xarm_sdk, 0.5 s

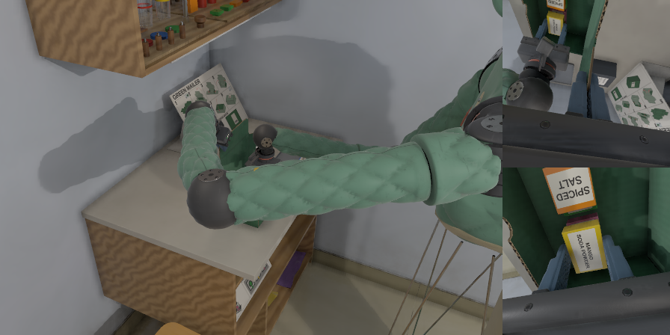R 766 -140 54, 0 0 -100, 100 2 0, 41. L 855 -2 266, 1 -58 -82, 100 2 0, 2. Base. Camera 150 1107 1048, 40 -74 -55, -88 -48 1
right.set_servo_cartesian([766.4, -139.7, 53.9, 179.8, 0.0, 91.3])
right.set_gripper_position(317)
left.set_servo_cartesian([855.1, -2.0, 265.8, -179.9, 35.4, 91.5])
left.set_gripper_position(17)
base.move(0.0, 0.0, 0.0)

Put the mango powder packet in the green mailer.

right.set_servo_cartesian([766.0, -141.0, 45.5, 180.1, -0.2, 91.2])
right.set_gripper_position(256)
left.set_servo_cartesian([854.5, -2.3, 265.1, -179.9, 35.2, 91.4])
left.set_gripper_position(3)
